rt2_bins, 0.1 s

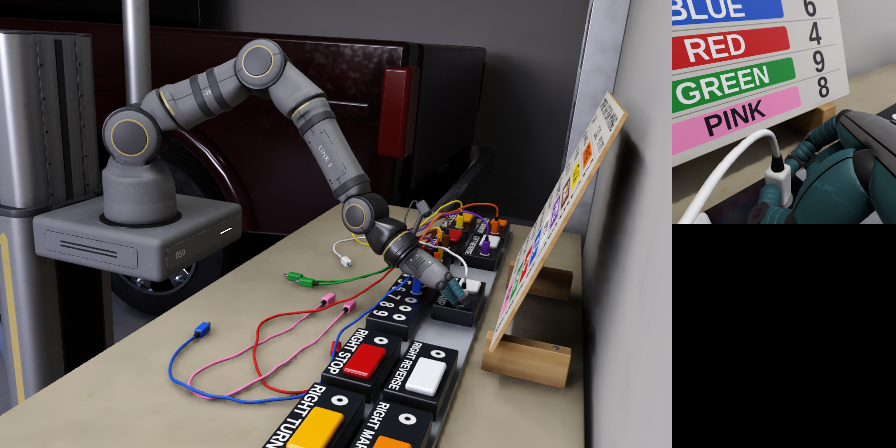R 676 8 43, 64 35 -69, 52 -85 5, 4, tips 19 27 90, 15 48 91, 5 38 52. Base. Camera 777 -897 432, -33 90 -29, 93 36 6

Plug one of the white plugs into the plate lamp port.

0 128 128 128 128 128 128 255 128 128 128 128 128 128 128 128 128 128 128 128
